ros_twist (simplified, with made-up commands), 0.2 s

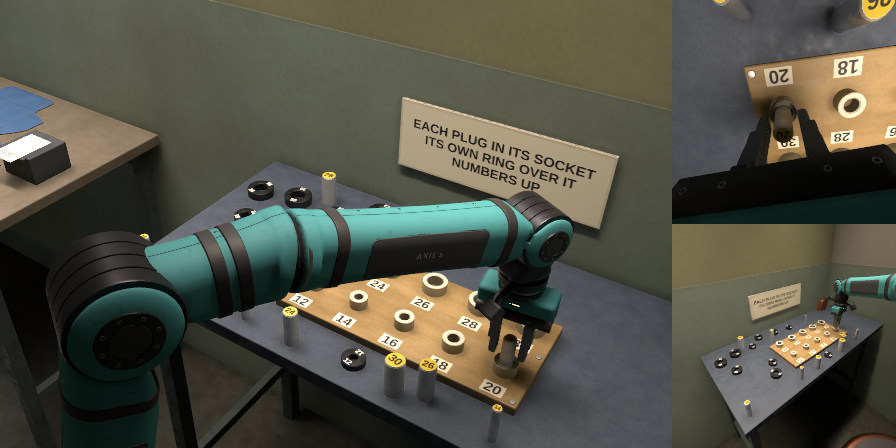R 609 -355 50, 0 0 -100, -4 100 0, 35. Camera -194 -516 830, 71 41 -58, 50 -86 0

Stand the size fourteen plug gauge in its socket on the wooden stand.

twist: {linear: {x: -0.006, y: -0.004, z: 0.094}, angular: {x: 0.00, y: 0.00, z: 0.00}}
gripper: {position: 0.035}
